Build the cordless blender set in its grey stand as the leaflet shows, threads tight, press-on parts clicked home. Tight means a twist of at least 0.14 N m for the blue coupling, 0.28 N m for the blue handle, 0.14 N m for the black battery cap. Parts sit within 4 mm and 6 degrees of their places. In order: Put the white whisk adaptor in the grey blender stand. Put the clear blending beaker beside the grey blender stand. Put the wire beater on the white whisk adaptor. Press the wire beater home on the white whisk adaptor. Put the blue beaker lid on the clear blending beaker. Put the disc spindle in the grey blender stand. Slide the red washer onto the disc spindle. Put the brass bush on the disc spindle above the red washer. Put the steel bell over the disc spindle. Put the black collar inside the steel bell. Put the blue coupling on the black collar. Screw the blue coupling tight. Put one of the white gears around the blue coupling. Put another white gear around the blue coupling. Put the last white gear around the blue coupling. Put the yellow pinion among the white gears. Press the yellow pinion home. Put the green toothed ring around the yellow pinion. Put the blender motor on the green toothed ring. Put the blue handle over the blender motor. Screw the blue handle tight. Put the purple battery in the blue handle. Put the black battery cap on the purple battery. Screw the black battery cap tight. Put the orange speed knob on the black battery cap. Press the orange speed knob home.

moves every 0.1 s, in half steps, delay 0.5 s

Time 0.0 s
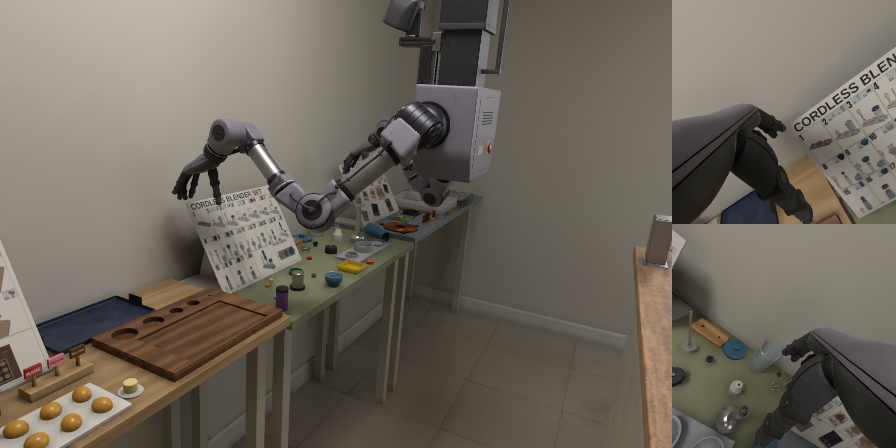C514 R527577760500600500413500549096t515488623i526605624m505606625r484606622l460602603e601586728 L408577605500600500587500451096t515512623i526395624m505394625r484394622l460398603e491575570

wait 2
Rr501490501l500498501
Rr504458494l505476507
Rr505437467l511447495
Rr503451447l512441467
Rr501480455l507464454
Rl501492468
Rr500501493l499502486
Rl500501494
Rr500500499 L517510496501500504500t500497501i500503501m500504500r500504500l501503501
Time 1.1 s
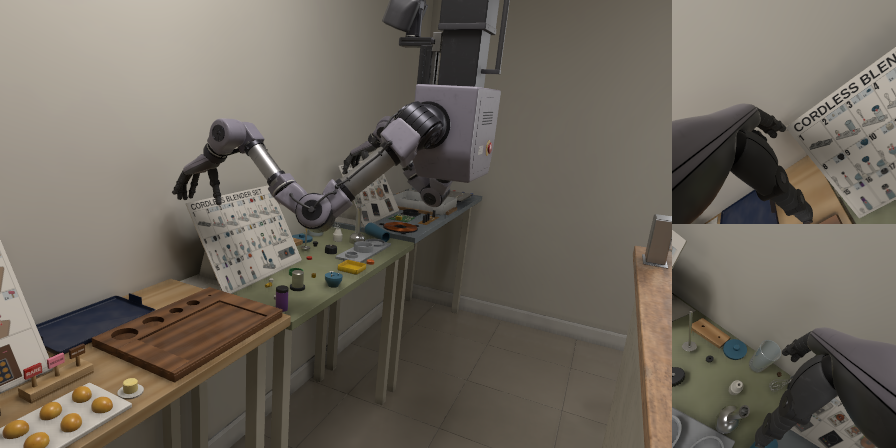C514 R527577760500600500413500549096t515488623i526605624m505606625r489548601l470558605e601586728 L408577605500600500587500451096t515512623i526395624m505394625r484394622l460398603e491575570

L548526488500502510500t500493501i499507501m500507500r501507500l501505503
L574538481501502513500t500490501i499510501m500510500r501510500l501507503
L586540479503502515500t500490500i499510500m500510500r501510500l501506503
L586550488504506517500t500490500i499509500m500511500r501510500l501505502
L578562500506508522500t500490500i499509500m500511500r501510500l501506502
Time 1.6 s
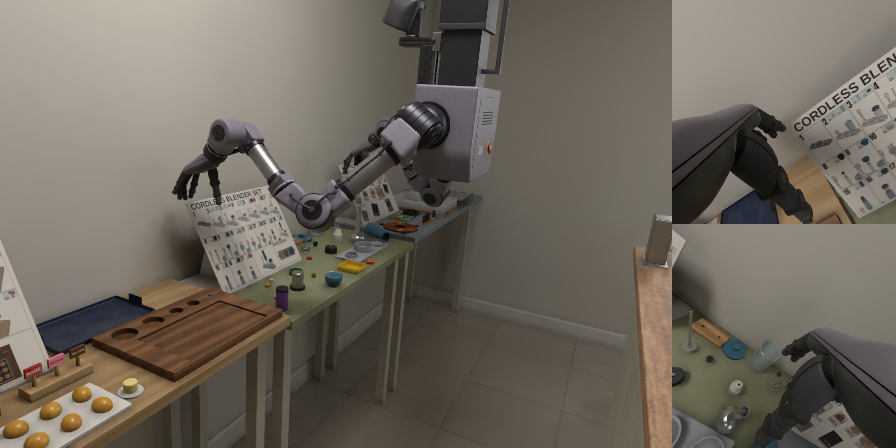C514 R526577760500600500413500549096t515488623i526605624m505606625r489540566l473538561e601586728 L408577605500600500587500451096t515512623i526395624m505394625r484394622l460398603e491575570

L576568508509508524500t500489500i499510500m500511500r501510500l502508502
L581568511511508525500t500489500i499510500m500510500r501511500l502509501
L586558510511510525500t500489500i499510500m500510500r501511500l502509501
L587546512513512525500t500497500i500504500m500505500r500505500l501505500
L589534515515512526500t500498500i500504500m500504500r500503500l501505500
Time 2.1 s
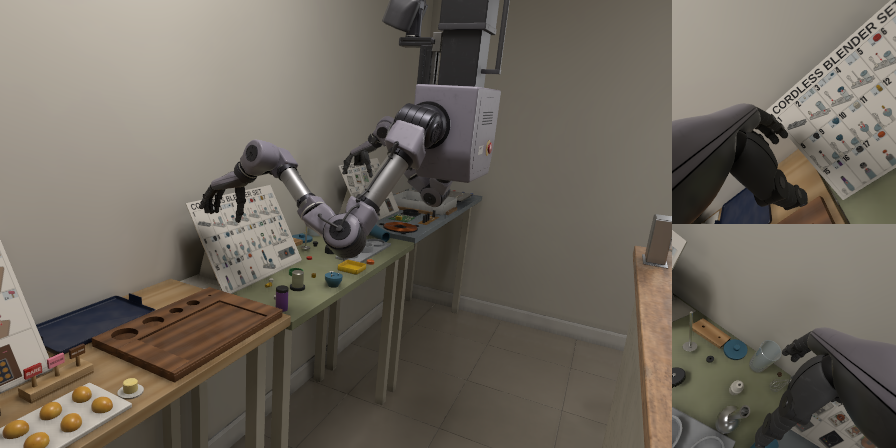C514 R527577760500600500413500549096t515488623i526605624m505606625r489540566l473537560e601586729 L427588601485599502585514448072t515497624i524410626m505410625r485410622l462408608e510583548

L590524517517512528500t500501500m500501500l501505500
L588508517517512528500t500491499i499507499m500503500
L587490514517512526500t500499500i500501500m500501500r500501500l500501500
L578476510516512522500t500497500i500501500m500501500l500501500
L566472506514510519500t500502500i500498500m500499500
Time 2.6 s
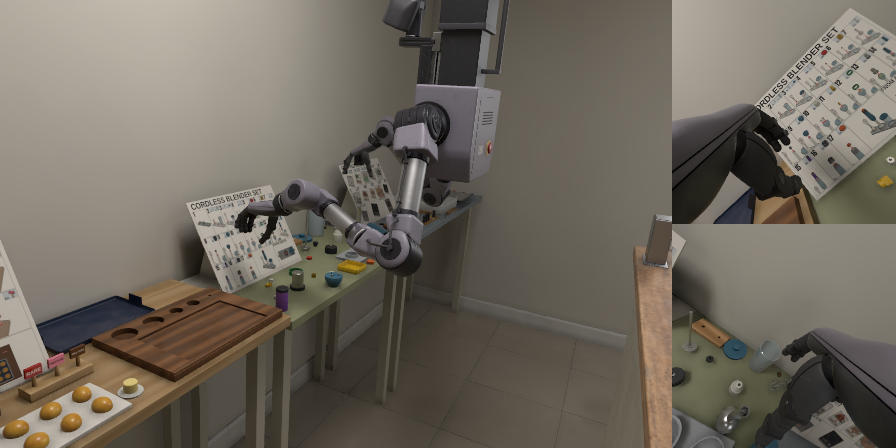C514 R526577760500600500413500549096t515488623i526605624m505606625r489540566l473537560e601586729 L449602604463592514574538444045t515484624i523423626m505424625r487424622l465420609e542589537

L540478504510506512500
L516490503
L502496502502502500500i500499500
hold
hold
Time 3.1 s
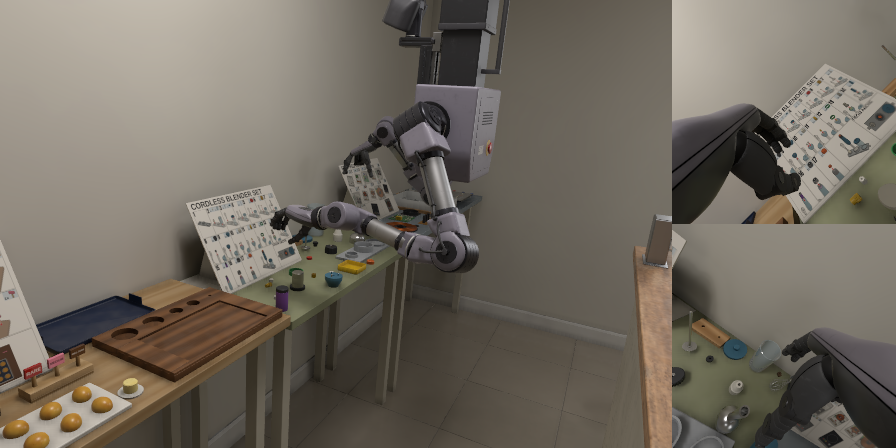C514 R527577760500600500413500549096t515488623i526605624m505606625r489540566l473537560e601586728 L471600609445577531556562445038t515480624i523427626m505426625r487425622l466425609e576587537

R500496500 L500498500
R500486500e500486500 L498488500e498486500
R500474500e502472498 L498474500e500472500
R500462500e502460498 L500462500e500460500
R500452500e497456503 L500452500e498456498
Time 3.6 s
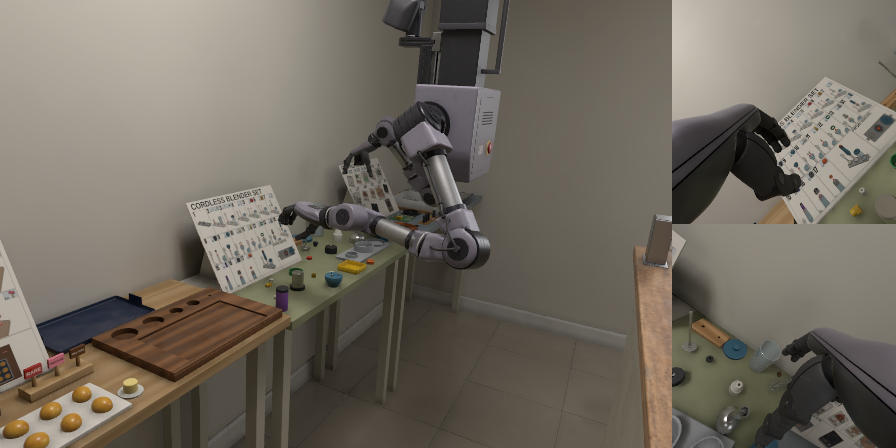C514 R527577760500600500413500549096t515488623i526605624m505606625r489540566l473537560e601586728 L474597609442574534552566446040t515481624i523426625m505425625r487425622l466425609e582584536

R500444500e494452507 L500446500e495454495
R500450500e497454503 L500450500e497456497
R500458500e500458500 L500456500e500458500
R500460500e500458500 L500458500e500458500
R500458500e500458500 L500458500e500458500
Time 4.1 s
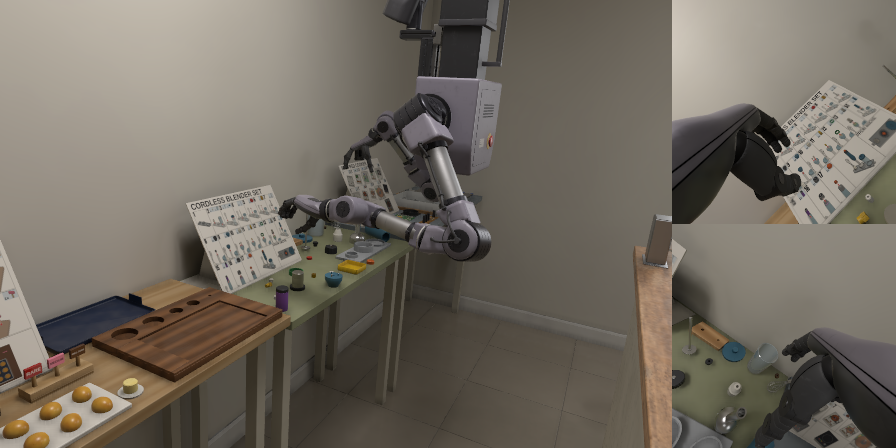C514 R527570760500600500413500549096t515488623i526605624m505606625r489540566l473537560e601581728 L474591609443574534552566446040t515481624i523426625m505425625r487425622l466425609e582579536

R500458500e500458500 L500458500e500458500
R500460500e500460500 L500460500e502460500
R500460500e500458500 L500460500e500458500
R500458502e500458500 L500460500e500458500
R500460500e500458500 L500460500e502458500
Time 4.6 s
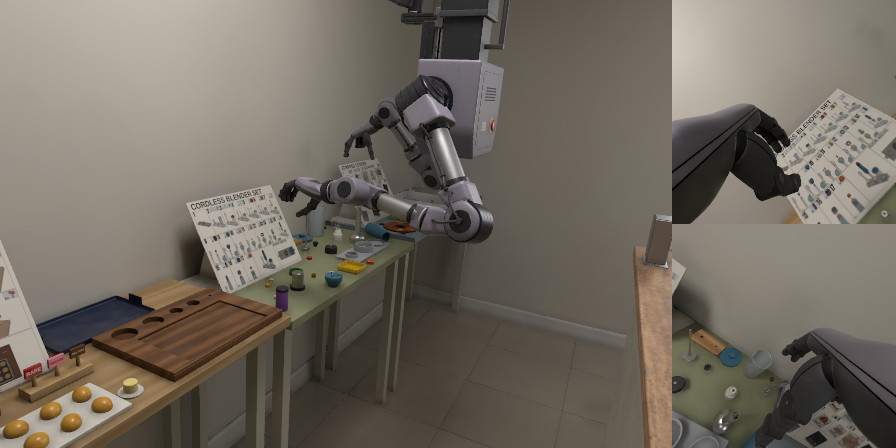C514 R527558760500600500413500549096t515488623i526605624m505606625r489540566l473537560e600569729 L474578609443574534552566446040t515481624i523426625m505425625r487425622l466425609e581567535

R500458500e500458500 L500458500e500458500
R500460500e502460498 L500460500e502460502
R500468500e505462495 L500468500e503460505
R500482500e506474493 L500480500e505470505
hold
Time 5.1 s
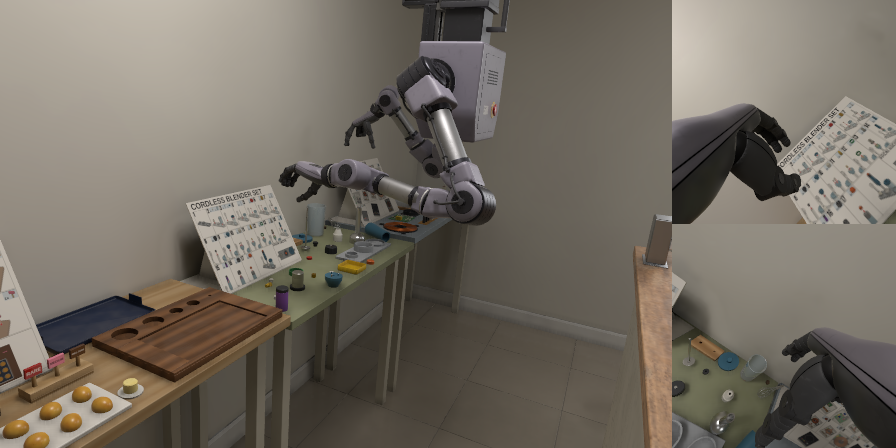C514 R527545760500600500413500549096t515488623i526605624m505606625r489540566l473537560e600556729 L474566609443574534552566445040t515481624i523426625m505425625r487425622l466425609e581554535

hold
R500498500
hold
hold
B500500501
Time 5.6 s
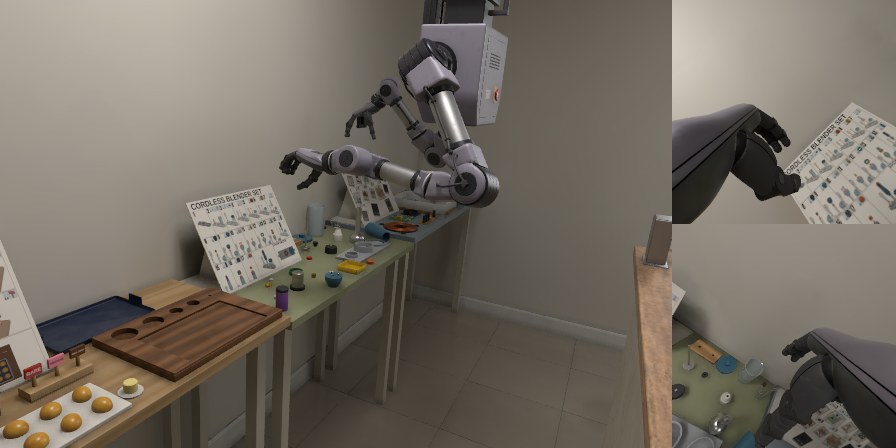C514 R527539760500600500413500549096t515488623i526605624m505606625r489540566l473537560e601548728 L474559609442574534552566446040t515481624i523426625m505425625r487425622l466425609e582546536

B499498506
B497494515
B495490525
B493487534
B491484543
B490480551
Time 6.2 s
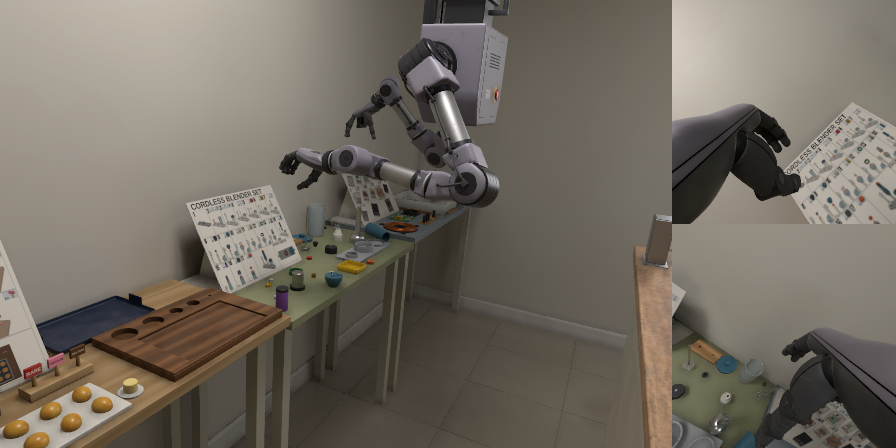C514 R526538760500600500413500549096t515488623i526605624m505606625r489540566l473537560e601548728 L474559609443574534552566446040t515481624i523426625m505425625r487425622l466425609e582546536

B489477559
B488475566
B487473572
B486471575
B486469579
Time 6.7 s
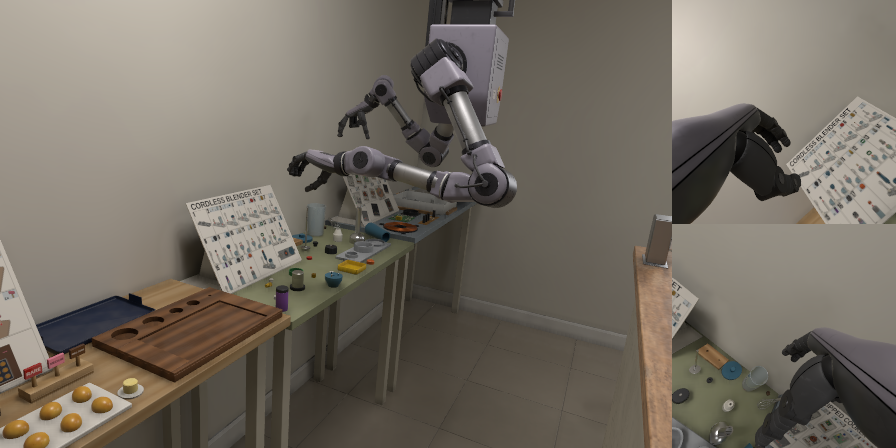C514 R518538757500600500408500540096t515488623i526605624m505606625r489540566l473537560e595548732 L481559601439574529557566451040t515481624i523426625m505425625r487425622l466425609e596546539

B486468582
B485468584
B485468583
B485468582
B486469578
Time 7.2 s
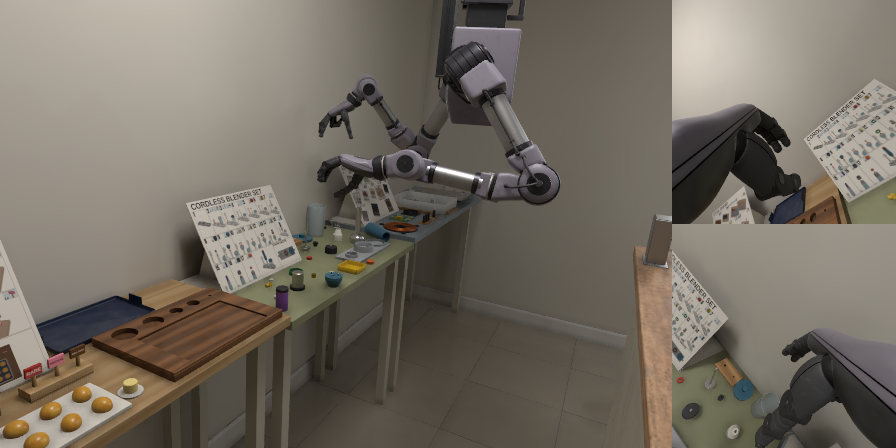C514 R500539745500600500401500516096t515488623i526605624m505606625r489540566l473537560e580548740 L502559585434574513568566467040t515481624i523426625m505425625r487425622l466425609e628545552

B487471575
B487473571
B488475567
B489477559
B490480553
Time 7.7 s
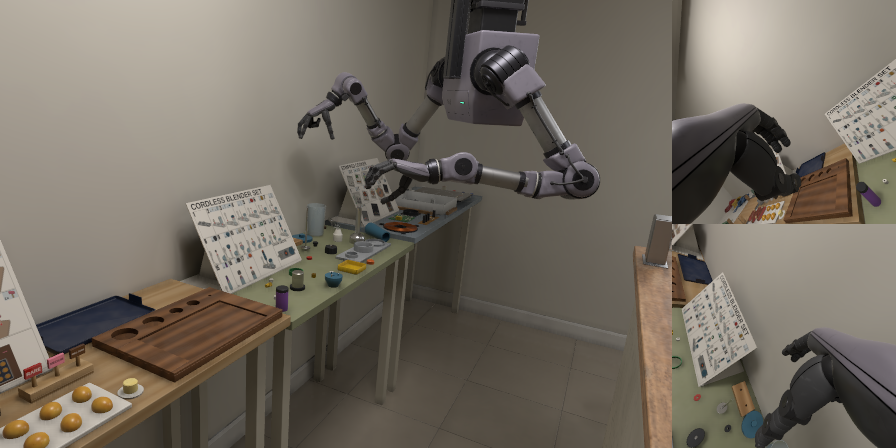C514 R482539724500600500401501485096t515488623i526605624m505606625r489540566l473537560e560548744 L533559573434574492575566489040t515481624i523426625m505425625r487425622l466425609e663545580

B491483545
B493486537
B495489528
B497493518
B498497508
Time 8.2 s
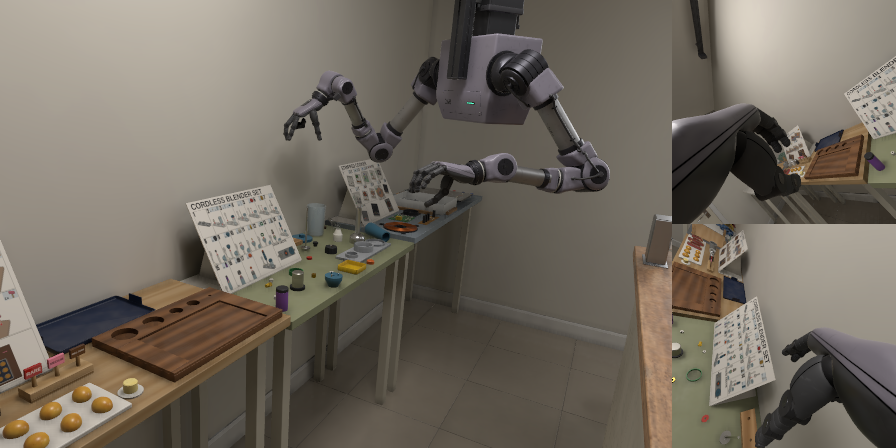C514 R472539704500600500408500461096t515488623i526605624m505606625r489540566l473537560e543548743 L560559570438574476575566508040t515481624i523426625m505425625r487425622l466425609e684546610

hold
hold
hold
hold
hold
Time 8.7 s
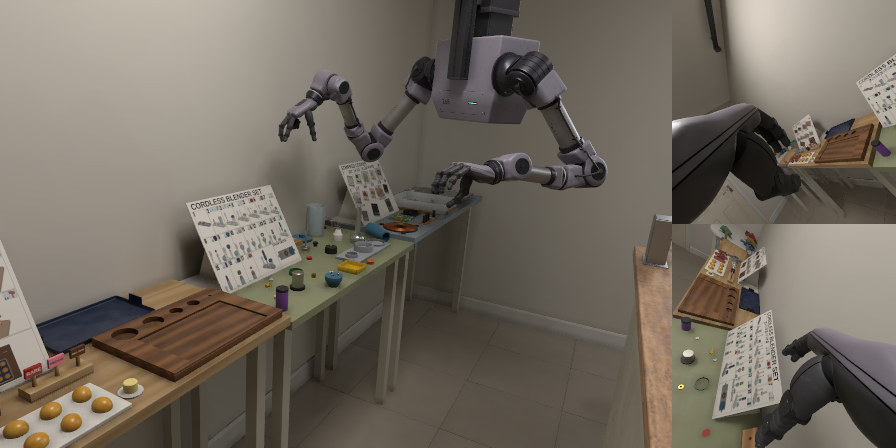C514 R470538693500600500414500449096t515488623i526605624m505606625r489540566l473537560e535548741 L574559571441574468573566518040t515481624i523426625m505425625r487425622l466425609e691546627

R503528503505486497500t500503501i500498501m500497500
R507558506508472493500t500506501i499494501m500494500
R510572508510466490500t500509501i499491501m500491500
R512574509508464490500t500510500i499491500m500490500
R516576512506464491500t500510500i499491500m500490500
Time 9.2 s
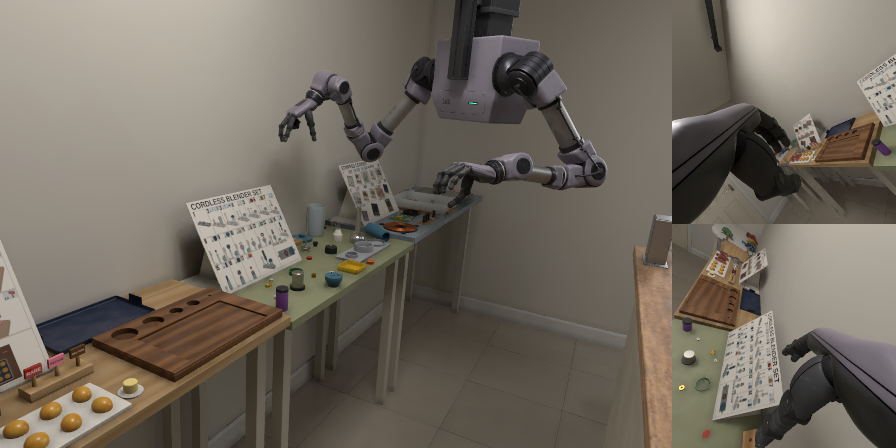C514 R470538693500600500414500449096t515488623i526605624m505606625r489540566l473537560e535548741 L574559571441574468573566518040t515481624i523426625m505425625r487425622l466425609e691546627

R519578516504464491500t500510500i499490500m500489500
R524582521500464490500i499490500m500489500
R526582524498466489500t500506500i500496500m500495500
R533586529498464489500t500505500i500496500m500495500
R537584530494466489500t500505500
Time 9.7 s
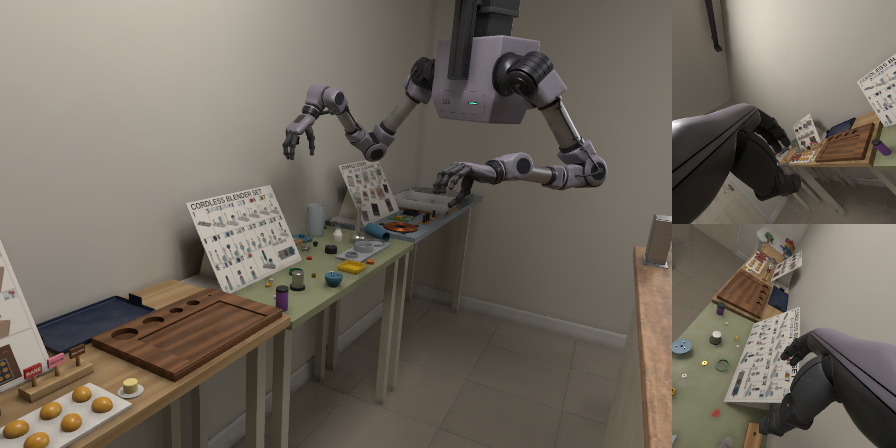C514 R472554694506599508431510429080t515499624i525594626m505595625r489540566l473537560e539548748 L574559571441574468573566518040t515481624i523426625m505425625r487425622l466425609e691546628

R541588539492466488500t500509500i500495500m500495500r500500499l500500499
R543586546490470490500t499500500i500499500m500499500r500500501l500500499
R546584551488472491500t500499500r500500501l500501500
R547580557485476493500l500500501
R546576563484482497500m500501500
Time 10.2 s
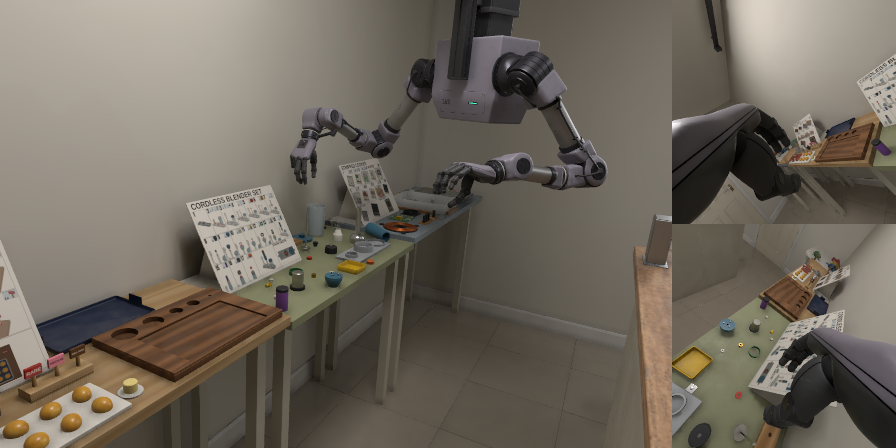C514 R480577701512599512459516410058t515510624i524583626m505583625r489540566l473537560e546546761 L574559571441574468573566518040t515481624i523426625m505425625r487425622l466425609e691546627

R547572569484486499500
R543566575485490501500
R540562580489494504500
R537554586492496507500
R533550593494500509500
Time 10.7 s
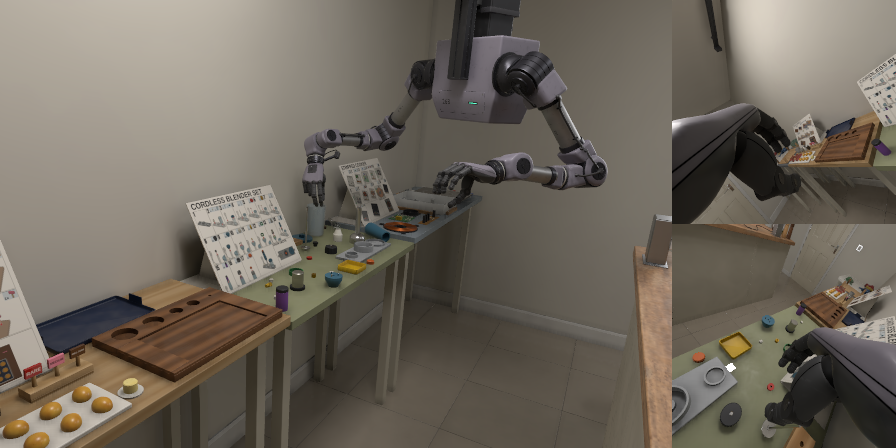C514 R492599714518598505485508401054t515512624i524581626m505581625r489540566l473538560e553540775 L574559571441574468573566518040t515481624i523426625m505425625r487425622l466425609e691546627

R526542598498502512500
R522538601503504515500
R516532596507504516500
R513526583507504514500
R508528557506504509500
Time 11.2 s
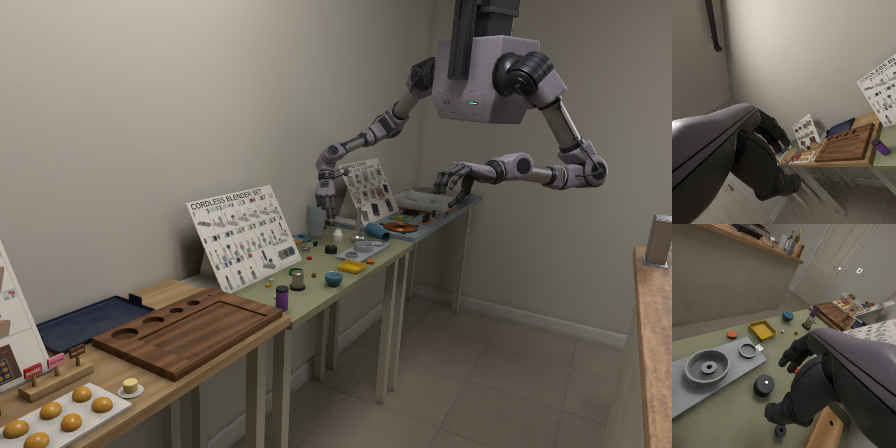C514 R503616735515599496492497400054t515512624i524581626m505581625r489540567l473537560e558529788 L574559571441574468573566518040t515481624i523426625m505425625r487425622l466425609e692546627

R507532532505502505500
R506524511502500502500
hold
hold
hold
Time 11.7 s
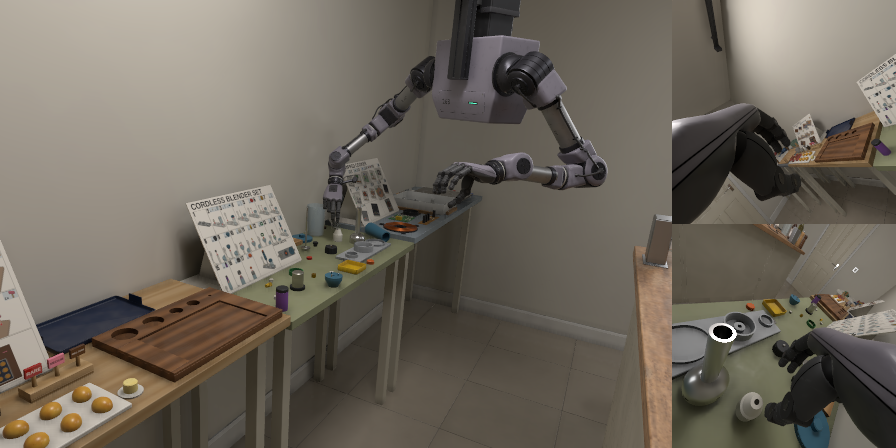C514 R507625759502600499489499401054t515512624i524581626m505581625r489540567l473537560e560518795 L574559571441574468573566518040t515481624i523426625m505425625r487425622l466425609e691546627

R504522499
R508544500
R509556496
R504554499502500500500t500502500i500498500m500498500
R502546500t500505500i500495500m500495500
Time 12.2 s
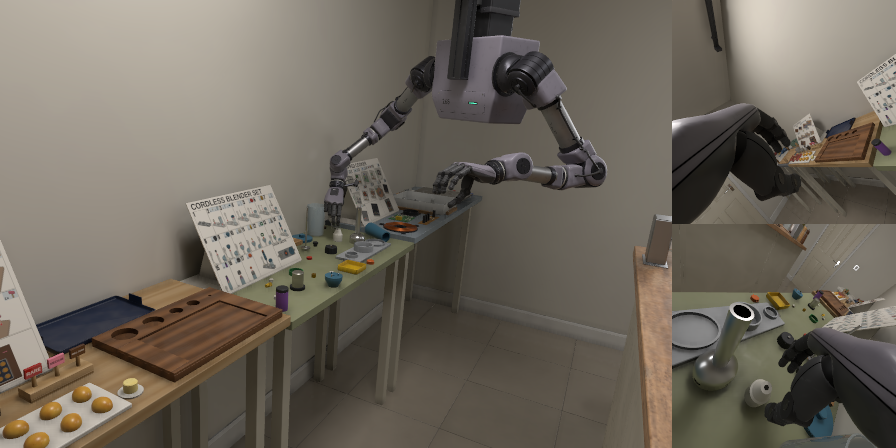C514 R508628762500600500488500401054t515512624i524581626m505581625r489540567l473537560e562521794 L574559571441574468573566518040t515481624i523426625m505425625r487425622l466425609e691546628

R502534500m500495500
R500516500t500505500i500495500m500495500
Rt500504500i499494500m500495500
R500500500t500504500i499494500m500495500
Rt500504500i499494500m500495500
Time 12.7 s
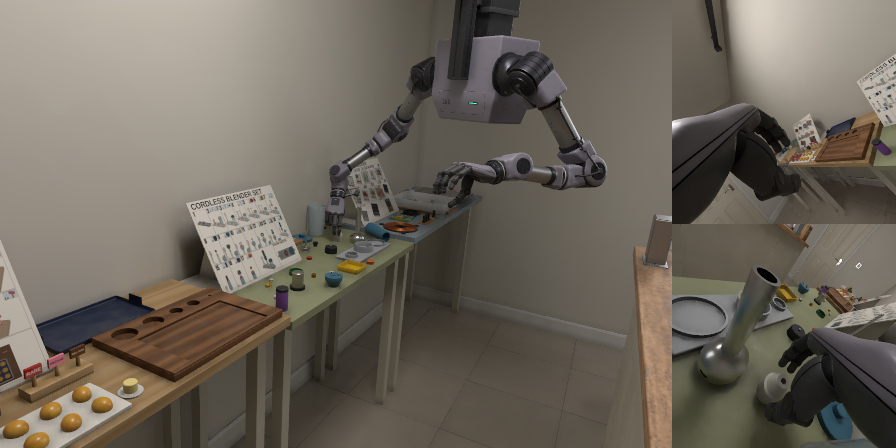C514 R510640762500600500488500401052t515513624i523580626m505580625r489540567l473537560e564532787 L574559571441574468573566518040t515481624i523426625m505425625r487425622l466425609e691546628

Rt500504500i499494500m500495500
Rt500499500i500499500m500495500
Rt500508499i500494499m500497499r500500499l500500499
Rt502525493i499487496m500491496r500500497l500500498
Rt504540486i498480494m500484493l500500497
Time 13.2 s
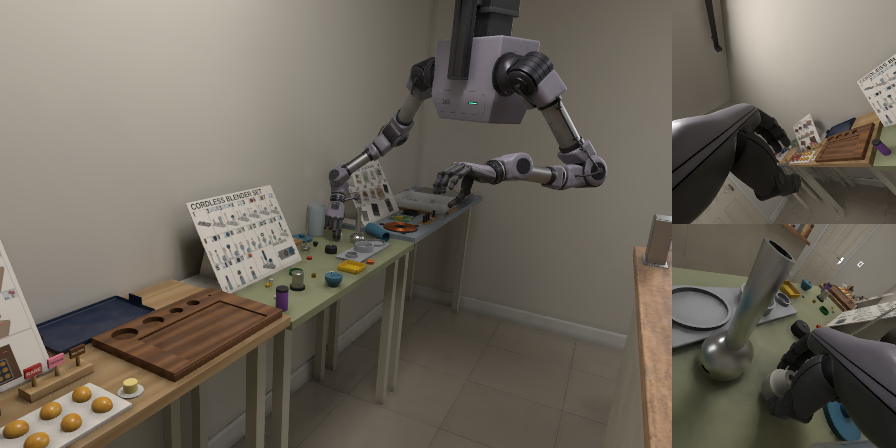C514 R510643761500600500488500401037t515520624i523571626m505572625r489540567l473537560e564536783 L574559571441574468573566518040t515481624i523426625m505425625r487425622l466425609e691546628

Rt505542483i498478492m500482492r500500497
Rt505542483i498477492m500480492r500500497l500500498
Rr500500497l500500498
R500494500m500480491r500500497l500500498
R500470500500492500500t506541483r500500497l500500498
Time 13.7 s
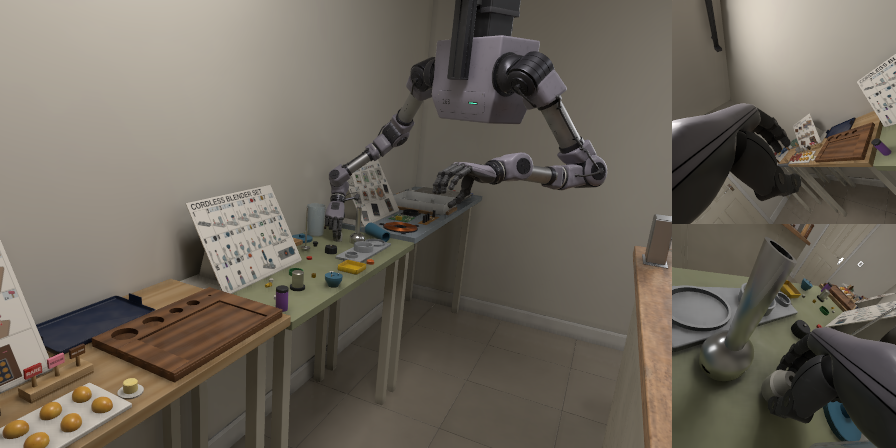C514 R510643761500600500488501401033t515521624i522569626m505569625r489540564l473537559e564536783 L574559571441574468573566518040t515481624i523426625m505425625r487425622l466425609e691546628

R501442494500484500500
R507434469500474500500t507541483r500501498l500501498
R515442440500466500500
R519462418498464500500
R521478410498464500500r500501499l500501498
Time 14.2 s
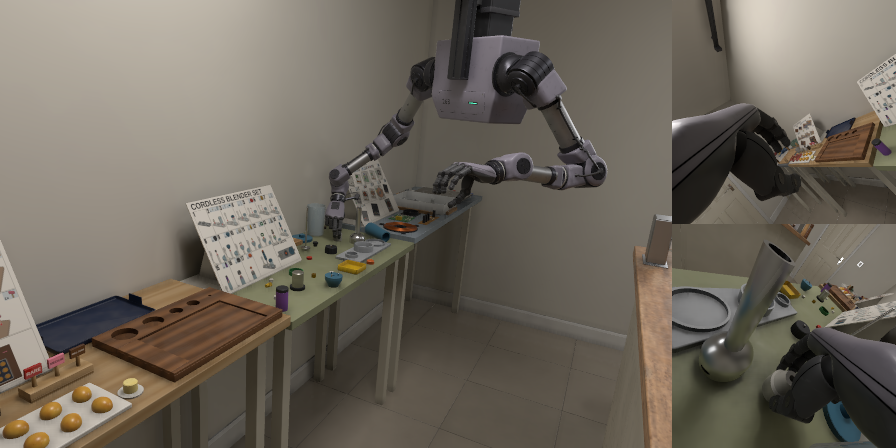C514 R510643761500600500489500401031t514522624i522569626m505569625r489540560l473537555e565536783 L574559571441574468573566518040t515481624i523426625m505425625r487425622l466425609e691546628

R520490406500464500500
R521496402500464500500
R521500402500464500500r500501499l500501499
R522500405500464500500
R520500404500464500500
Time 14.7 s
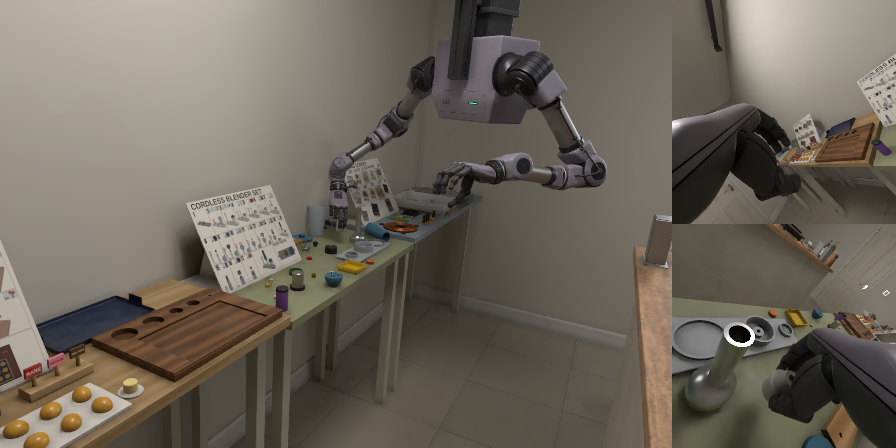C514 R513629748500600500516500401031t515522624i522569626m505568625r488541557l473538553e565528790 L574559571441574468573566518040t515481624i523426625m505425625r487425622l466425609e691546628

R520502406500464498500
R519510412500466498500
R519518418500468500500
R514530444500474500500
R506538473500484500500
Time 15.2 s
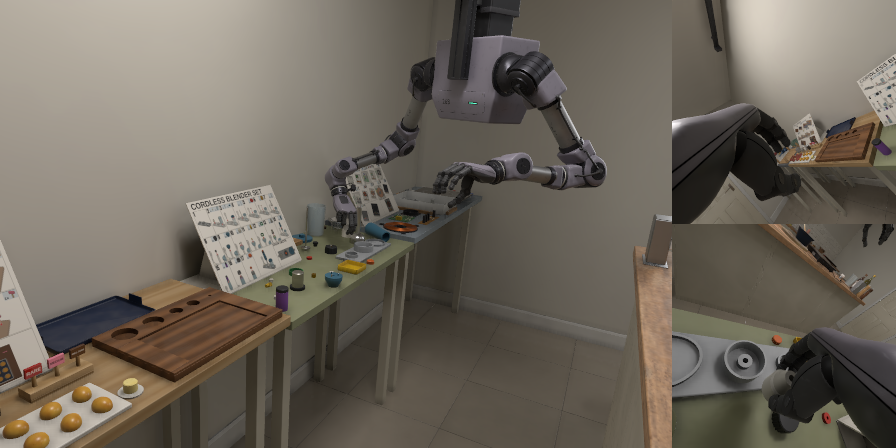C514 R519628723499600500548501412031t515522624i522569626m505568625r488543556l472540551e571545775 L574559571442574467573566518040t515481624i523426625m505425625r487425622l466425609e691546628

R502526492500492500500
R500508498
hold
hold
hold
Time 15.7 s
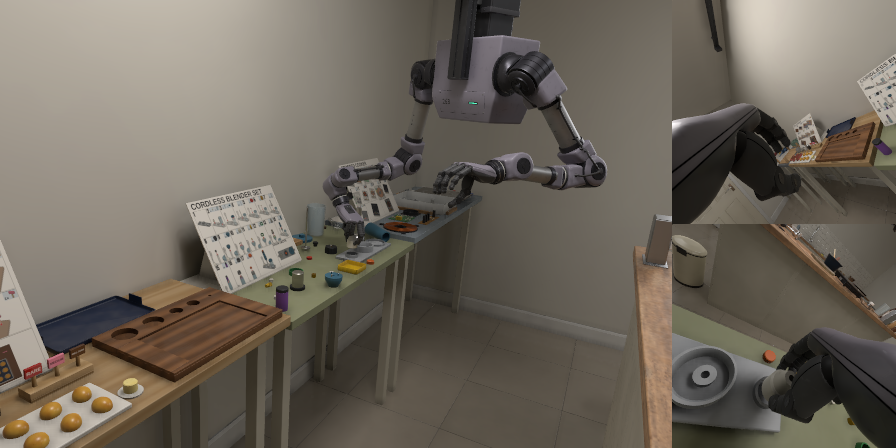C514 R523633703499600500570500429031t515522624i522569626m505568625r488543556l472540550e574560748 L574559571442574467573566518040t515481624i523426625m505425625r487425622l466425609e691546628

R500502500
R500506500
R500508498
R500508500
R500506500
hold
R500502500
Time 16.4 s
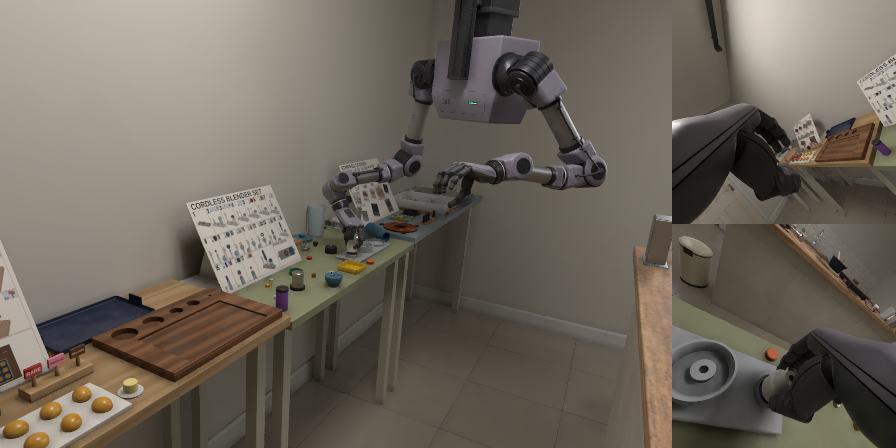C514 R523635703499600500571500430031t515522624i522569626m505568625r488543556l472540550e574561744 L574559571441574468573566518040t515481624i523426625m505425625r487425622l466425609e691546628

R500504500
R500504500
R500504500
R500506500
R500506500
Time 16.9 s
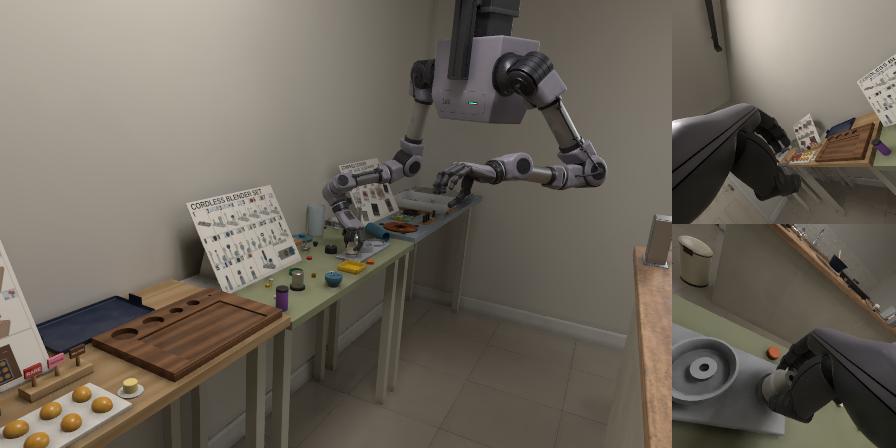C514 R523637703499600500571500430031t515522624i522569626m505568625r488543556l472540550e573561743 L574559571441574468573566518040t515481624i523426625m505425625r487425622l466425609e691546628

R500506500
R500506500
R500506500
R500506500t507542482i498476492m500480492
hold
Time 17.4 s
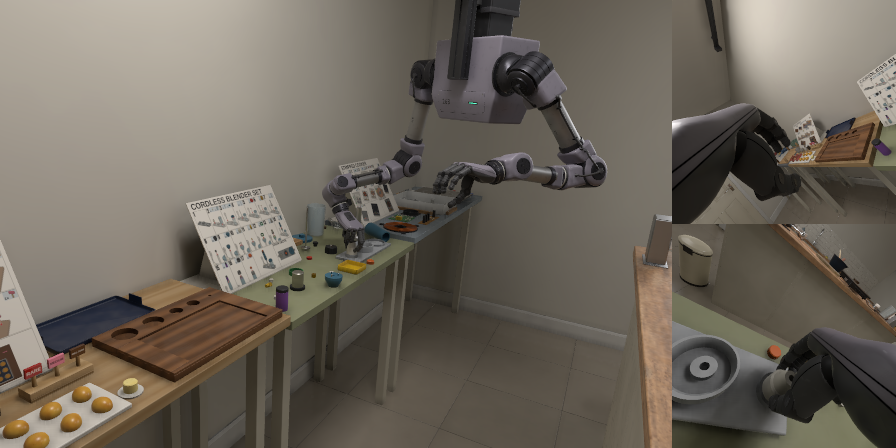C514 R523638703499600500571500430031t515522624i522569626m505568625r488543556l472540550e573561743 L574559571441574468573566518040t515481624i523426625m505425625r487425622l466425609e691546628

hold
hold
R500500500t503522494i499487497m500490497
Rt499500500i500499500m500499500
Rt500499500i500501500m500501500
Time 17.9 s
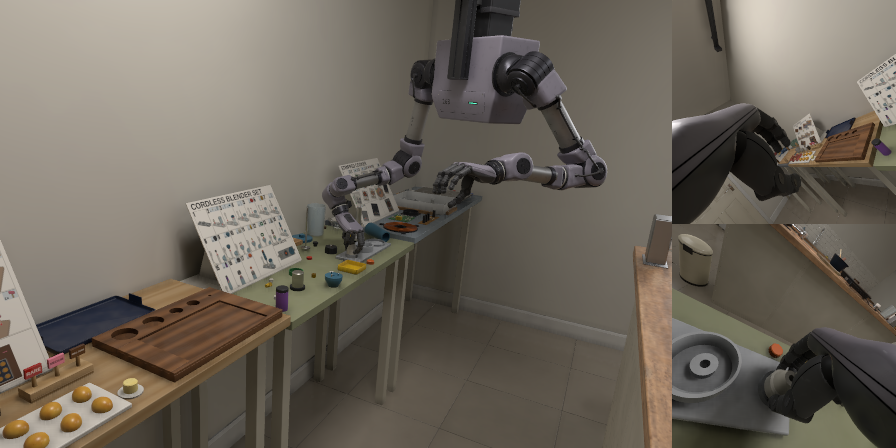C514 R523640702499600500571500430031t515522624i522569626m505568625r488543556l472540550e573561742 L574559571441574468573566518040t515481624i523426625m505425625r487425622l466425609e691546628

hold
Rt500501500i500501500
Rt500500499m500501500
Rt500496499i500504499m500505499
Rt500493499i501508499m500509499r500498505l500499504
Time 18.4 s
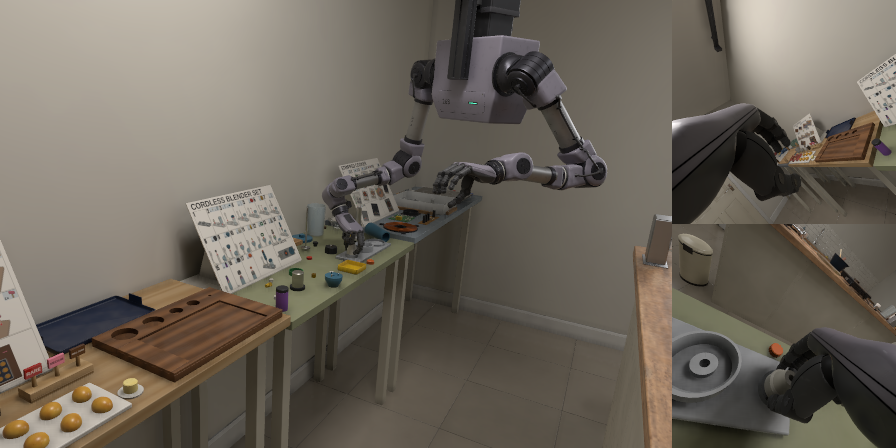C514 R523640702499600500571500430033t516521624i522570626m505569626r488543556l472540550e573561742 L574559571441574468573566518040t515481624i523426625m505425625r487425622l466425609e691546628

Rt500495501m500507500r500499505l501498506
Rt500499501i500503500m500503501r500499505l501498506
R500480500r500499505l500499504
R500446502502502498500i500499500m500499500r500499505l500500503
R500430510507508495500t500497500i500503500m500503500l500500502
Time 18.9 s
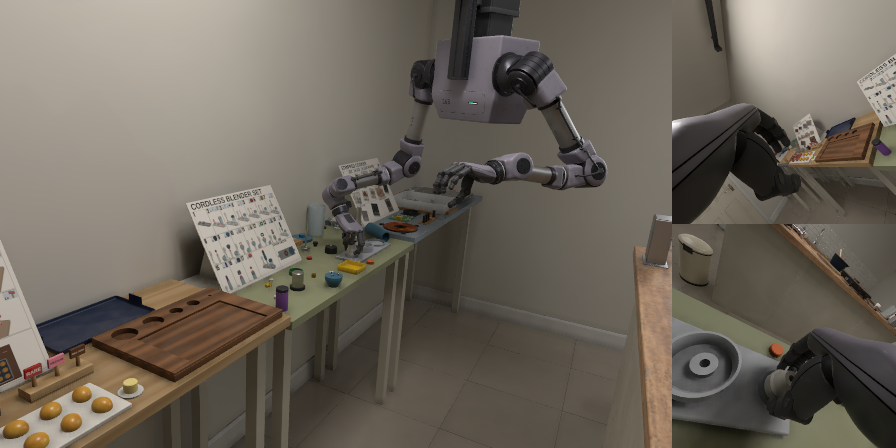C514 R523640702499600500571500430039t515519624i523572626m505572625r488543556l472540550e573561742 L574559571441574468573566518040t515481624i523426625m505425625r487425622l466425609e691546628

R499438522516518493500t500493500i501507500m500507500
R500452531522524490500t500490500i501510500m500510500
R499460533525528489500t500489500i501510500m500511500
R499468533525528489500t500489500i501510500m500511500
R499470533522528490500t500489500i501510500m500510500
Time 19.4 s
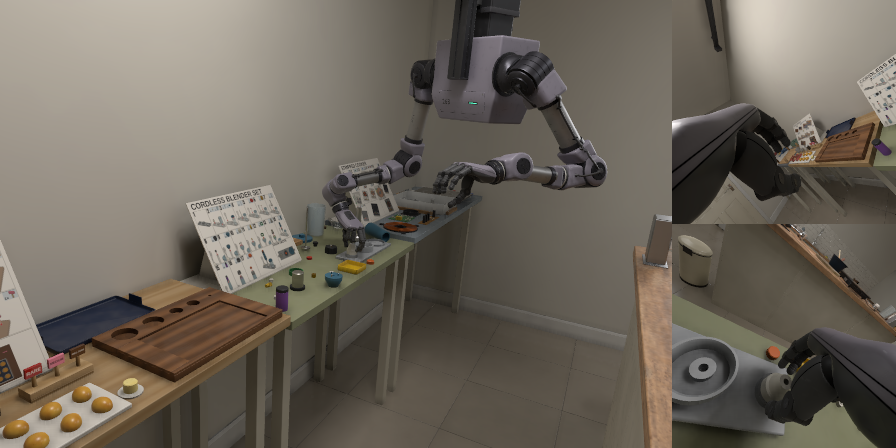C514 R523635702500600500571501430049t516515625i523578625m505578626r489540564l473538558e574561744 L574559571441574468573566518040t515481624i523426625m505425625r487425622l466425609e691546627

R499470533522530492500t500490499i501509500m500510499
R500468531524530493500t500490498i501510499m500510499
R500468529524530493500
R498470528524528493500m500504500
R498470530524530493500t500499500
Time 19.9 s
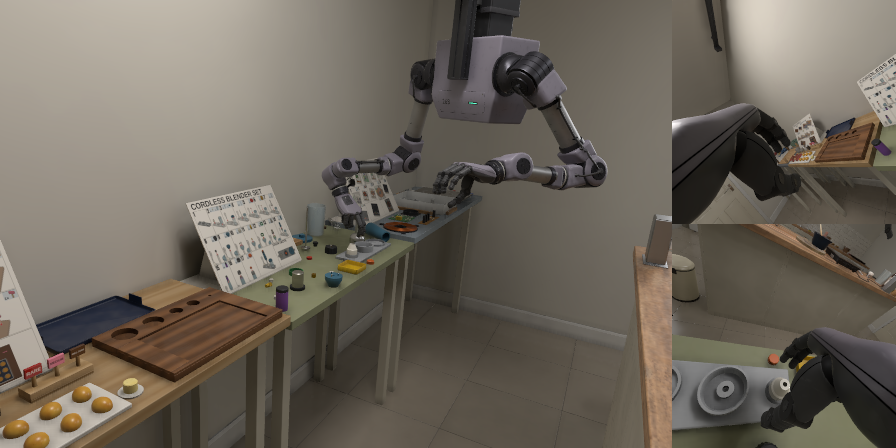C514 R523622711509598518555510417076t515501625i525592625m505593626r489540566l473538559e574558753 L574559571441574468573566518040t515481624i523426625m505425625r487425622l466425609e691546627

R498470528522530494500
R498472528522530494500
R499472526522530494500
R497474526523530497500
R497474526523532497500
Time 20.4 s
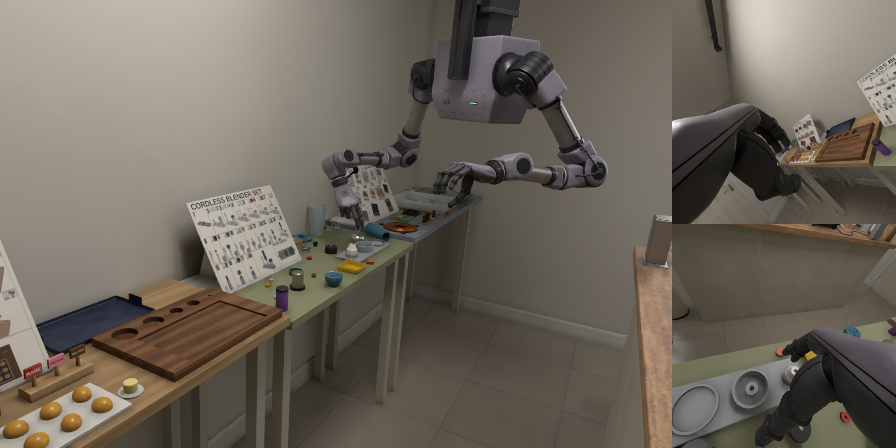C514 R524613719523591535532526409096t515488623i526606624m505606625r489540566l473538559e572554762 L574559571441574468573566518040t515481624i523426625m505425625r487425622l466425609e691546627

R497478524521532496500
R497482526521532498500
R497488524520532500500
R495494523520532500500
R493498521520530500500
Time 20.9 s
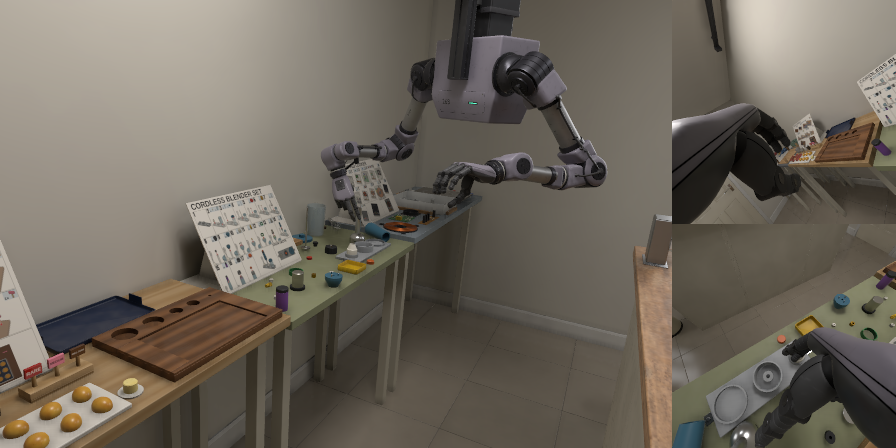C514 R524605728539580545505546412096t515488623i526606624m505606625r489540566l473538559e568547772 L574559571441574468573566518040t515481624i523426625m505425625r487425622l466425609e691546627

R493500521522530501500
R495500522522532501500
R495500523520532502500
R493502523520532504500
R492502521520532504500
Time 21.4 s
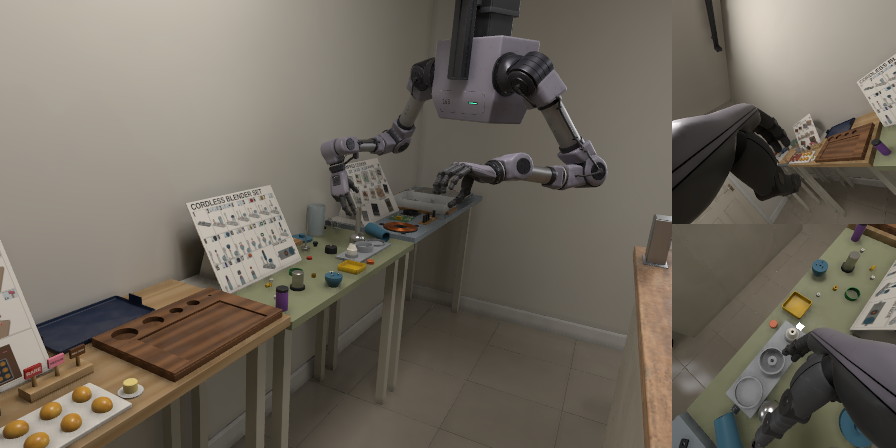C514 R523601734553572545483561423096t515488623i526606624m505606625r489540566l473538559e566542778 L574559571441574468573566518040t515481624i523426625m505425625r487425622l466425609e691546627

R492500519520532504500
R490500520520532504500
R489500522519532506500
R490500520519532506500
R490500520519532508500
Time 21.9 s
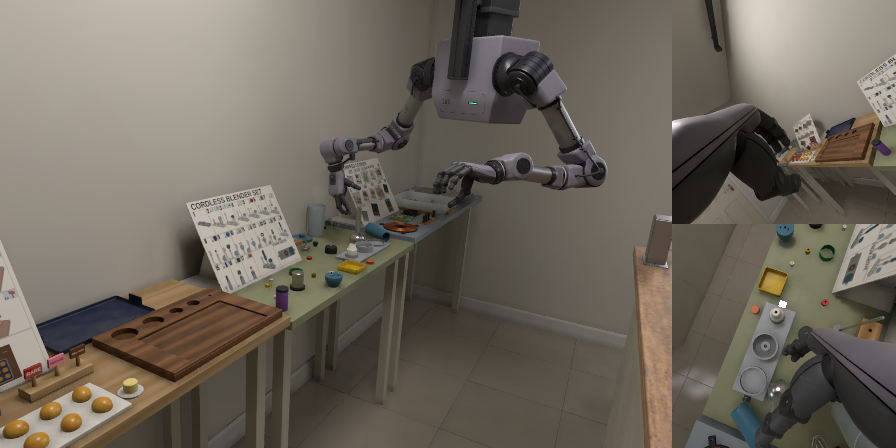C514 R522601740565564541462574444096t515488623i526606624m505606625r489540566l473538559e565539780 L574559571441574468573566518040t515481624i523426625m505425625r487425622l466425609e691546628

R490500520519532508500
R490500520519532508500
R488500520518532510500
R488500520516532510500
R488498520516532510500
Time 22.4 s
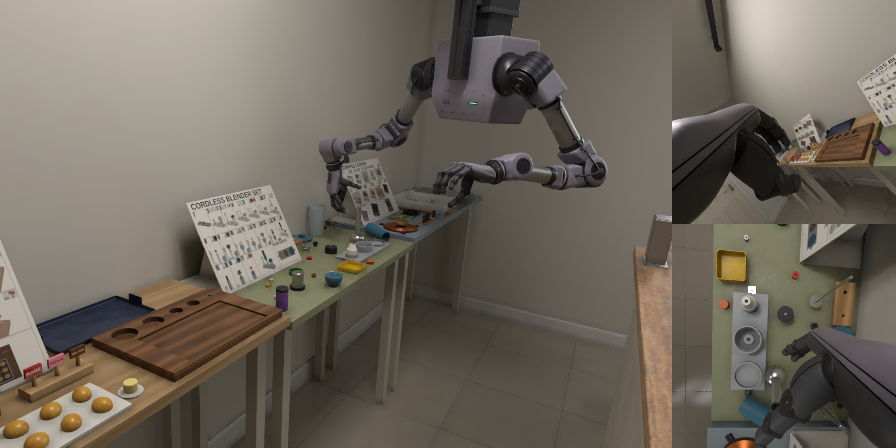C514 R520601745573561531446579472096t515488623i526606624m505606625r489540566l473538559e564536783 L574559571441574468573566518040t515481624i523426625m505425625r487425622l466425609e691546628

R486498519518532512500
R484500519518532512500
R485500521516530512500
R483498523516530514500
R483498521516532514500
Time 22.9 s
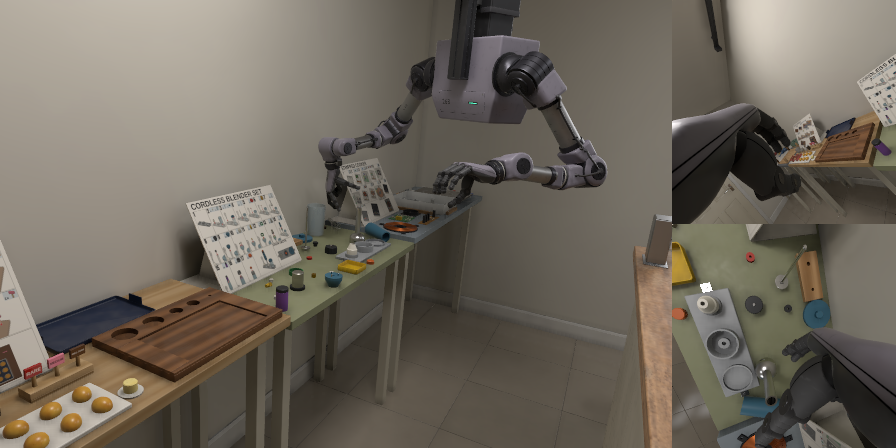C514 R517601749576563518436576504096t515488623i526606624m505606625r489540566l473538559e563533785 L574559571441574468573566518040t515481624i523426625m505425625r487425622l466425609e691546628

R484500519516532514500
R483502521515530515500
R483506523517532516500
R481508523517532518500
R481512521515530517500
